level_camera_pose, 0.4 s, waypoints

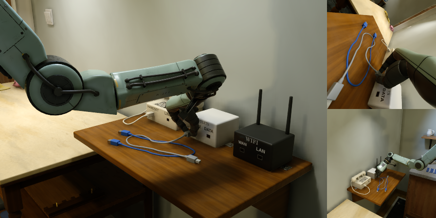R 71 382 951, 29 89 35, -67 -7 74, 2, tips 20 42 148, 21 72 150, 8 54 76, -14 52 67. Camera 424, 0 32 95, 100 1 0
R518596488529589535433493574002t500500500i500500500m500500500r500500500

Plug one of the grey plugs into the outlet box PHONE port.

R518596488528589535437489577000t500506498i501494498
